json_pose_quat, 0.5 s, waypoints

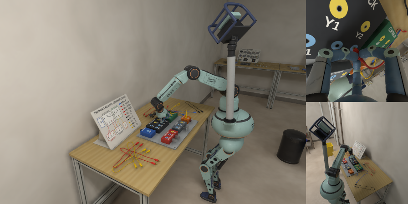R 410 299 887, 4 -59 -81, 8 -81 59, 6, tips 0 -6 128, 12 6 132, -12 6 132. Base. Camera -272 1586 1661, 48 -78 -39, -85 -53 0
{"arm": {"position": [0.410, 0.299, 0.887], "rotation": [0.308, 0.950, 0.046, 0.005], "gripper": 0.006, "thumb": [0.000, -0.006, 0.128], "index": [0.012, 0.006, 0.132], "middle": [-0.012, 0.006, 0.132]}, "base": [0.000, 0.000, 0.000]}

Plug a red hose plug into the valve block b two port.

{"arm": {"position": [0.410, 0.300, 0.885], "rotation": [0.309, 0.950, 0.047, 0.004], "gripper": 0.021, "thumb": [0.000, -0.016, 0.131], "index": [0.017, 0.009, 0.132], "middle": [-0.017, 0.010, 0.132]}}
